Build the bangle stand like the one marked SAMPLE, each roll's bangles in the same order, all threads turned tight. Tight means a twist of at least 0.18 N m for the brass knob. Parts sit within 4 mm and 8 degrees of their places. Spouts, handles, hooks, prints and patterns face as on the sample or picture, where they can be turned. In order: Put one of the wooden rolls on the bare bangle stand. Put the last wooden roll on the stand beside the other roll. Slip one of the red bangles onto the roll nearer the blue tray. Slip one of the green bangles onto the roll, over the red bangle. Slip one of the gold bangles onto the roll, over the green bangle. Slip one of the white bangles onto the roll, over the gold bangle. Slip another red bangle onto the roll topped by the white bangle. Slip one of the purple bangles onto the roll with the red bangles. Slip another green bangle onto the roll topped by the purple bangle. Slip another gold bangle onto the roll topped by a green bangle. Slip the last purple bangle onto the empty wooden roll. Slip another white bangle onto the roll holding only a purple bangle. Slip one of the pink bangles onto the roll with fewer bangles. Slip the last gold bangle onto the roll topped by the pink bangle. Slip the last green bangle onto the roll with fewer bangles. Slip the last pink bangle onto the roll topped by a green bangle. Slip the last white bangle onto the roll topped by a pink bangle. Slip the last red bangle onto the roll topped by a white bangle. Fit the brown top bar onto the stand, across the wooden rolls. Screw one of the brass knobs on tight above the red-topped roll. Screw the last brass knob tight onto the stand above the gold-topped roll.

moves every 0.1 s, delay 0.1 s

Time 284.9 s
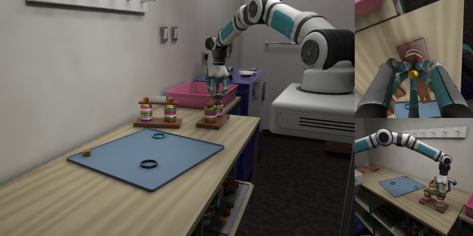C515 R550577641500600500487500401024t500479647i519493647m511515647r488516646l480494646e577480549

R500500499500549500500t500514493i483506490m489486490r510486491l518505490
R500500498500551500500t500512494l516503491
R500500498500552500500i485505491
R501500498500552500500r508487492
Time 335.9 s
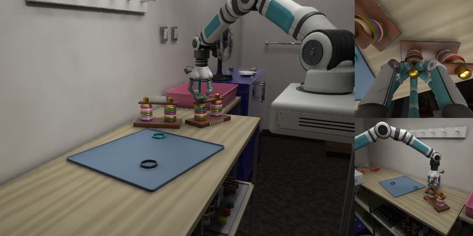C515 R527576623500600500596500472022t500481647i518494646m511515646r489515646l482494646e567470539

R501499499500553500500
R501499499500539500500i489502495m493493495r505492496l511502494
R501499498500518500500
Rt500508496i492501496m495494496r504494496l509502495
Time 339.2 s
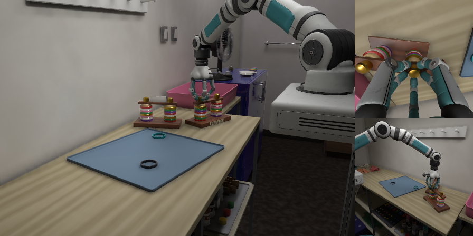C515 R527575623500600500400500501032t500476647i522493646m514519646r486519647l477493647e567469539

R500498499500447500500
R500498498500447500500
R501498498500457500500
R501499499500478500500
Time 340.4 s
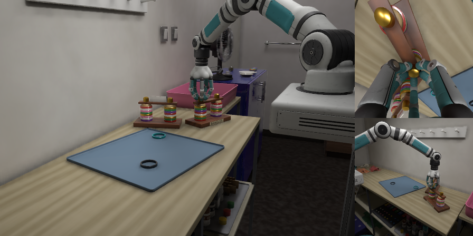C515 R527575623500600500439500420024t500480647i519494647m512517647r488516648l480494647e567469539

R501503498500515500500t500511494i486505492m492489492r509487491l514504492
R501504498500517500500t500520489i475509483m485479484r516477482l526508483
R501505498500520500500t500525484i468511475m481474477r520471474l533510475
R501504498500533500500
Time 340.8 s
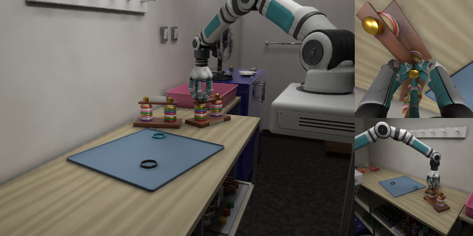C515 R527576623500600500423500436020t500482646i517494646m511515645r490515646l482495646e567469539

R501504498500546500500m480474477
R501504498500551500500r518471475l531509477
R501504498500552500500
R501504498500553500500
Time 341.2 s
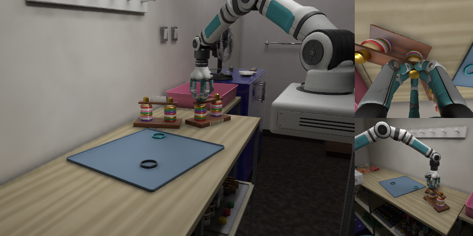C515 R527576623500600501400500496020t500483646i516494646m511515645r491516646l483495645e567469539

R501504499499553500500
R501504499499553500500
R501504499500553500500i470513477m481475478r517470475l531510477
R501504499500553500500
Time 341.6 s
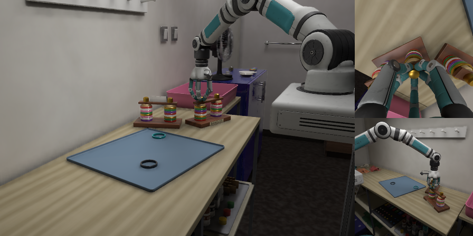C515 R527576623500600500427500568020t500483646i516494646m511514645r490515646l483494645e566470540

R501504499500553500500
R501504499500553500500
R501504499500553500500
R501504499500548500500
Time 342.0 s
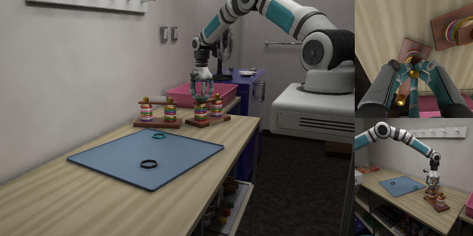C515 R527576623500600500496500600020t500483646i516494646m511515645r490515646l483494645e566470539

R501504499500537500500
R501504499500524500500
R502504499500512500500
Rm480475478r516469475
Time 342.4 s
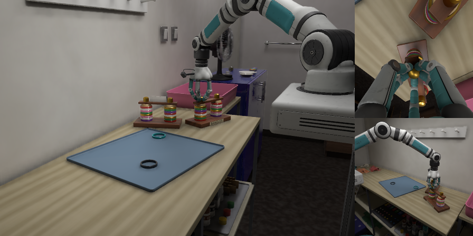C515 R527576623500600500542500591020t500483646i516494646m512514645r491516646l483495645e566470539

hold
hold
R501505499500507500500i470515477m479476478r515469475l531509477
R501506499500514500500
R501507499500518500500
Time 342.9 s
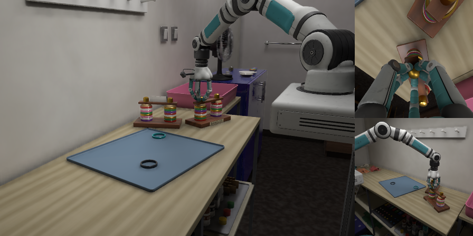C515 R527576623500600500546500589020t500483646i516493646m512514645r491516646l483495645e566470539

R502507499499519500500
R502507499499519500500
R502508499500519500500r514468475l531508477
R502508499500519500500i471516477l531507477
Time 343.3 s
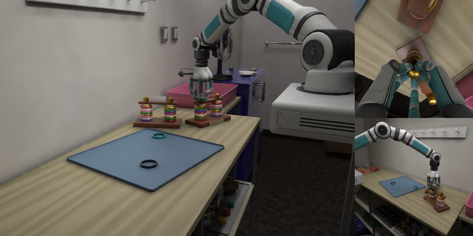C515 R527576623500600500568500574020t500483646i516493646m512514645r491516646l483496645e566470540

R501508499499517499500
R501508499499511499500
Ri472518477m477478478r512466475l532505478
Ri469513476m479475477r517471476l531507477
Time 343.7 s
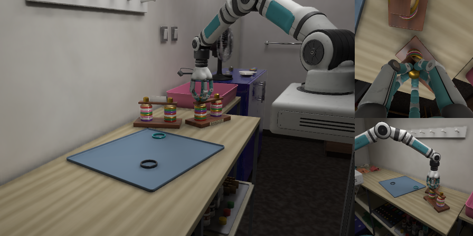C515 R527576623500600500582500558020t500483646i516492646m513513645r492516646l483497645e566470540

hold
R502507499t500518489i476510483m483481484r513477483l525506484
R502505499500498500500t500506497i491504496m493493496r504491496l509502496
R501503499500495500500t500499500i500501500m499500500r499500500l500499500
R501501499499495500500i500501500m500501500r499500500l499500500
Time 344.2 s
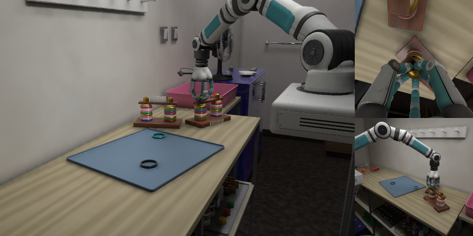C515 R527576623500600501581500558021t500482646i516491646m514513645r493517646l483497645e566470539

R501499499i500501500r499500500
R501498499500499500500t500500499i500500499m500500499l500500499
R501496499t500498499i502500499m501502499r498502499l498499499
R501488499t500493500i507499499m503506500r494505500l494497500
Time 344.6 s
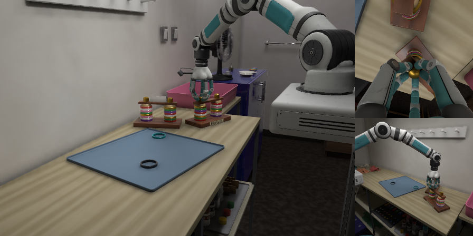C515 R527576623500600500579500562025t500480646i518491647m515515646r491518646l480496646e567469539

R502478498t500488500i512499500m505511501r490508500l489495501
R503467496t500488500i513498500m506512501r491508500l488495501
R504460492t500489501i512498501m506511501r492508501l488495501
R508458483t500490501i511497501m506510501r493508501l489496501
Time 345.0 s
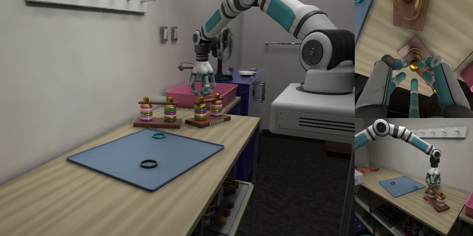C515 R527568622500600500579500562045t500469646i528490646m519524646r483525646l471492646e568465537

R512462474t500489500i511497500m507510500r493509500l489496500
R514468471t500492500i508497500m505507500
R513474473m502503500
R510481480
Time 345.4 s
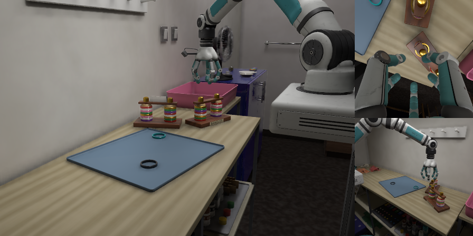C515 R532552613500600501579500562071t500456647i541487646m526536647r475535646l458487646e573451527

R506487486i501500500
R503494493
hold
hold
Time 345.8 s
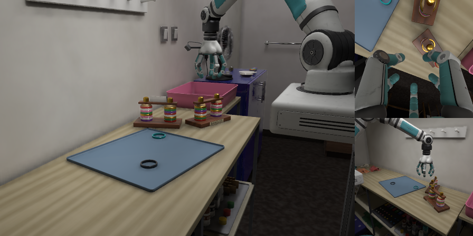C515 R534546607500600500579500562074t500455647i543486646m527536647r474536646l457486646e575445521

hold
hold
hold
R501499499
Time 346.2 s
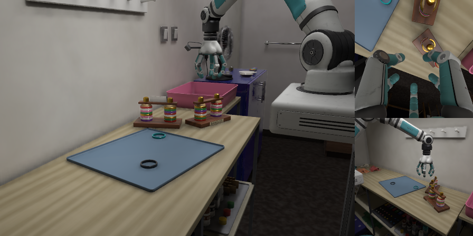C515 R534546607500600500579500562074t500455647i543486646m527536647r474536646l457486646e575445521

hold
hold
hold
hold
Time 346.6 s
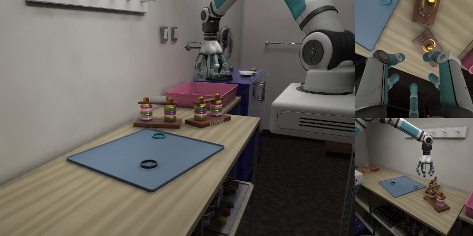C515 R535546607500600500579500562074t500455647i543486646m527536647r474536646l457486646e575445521

done
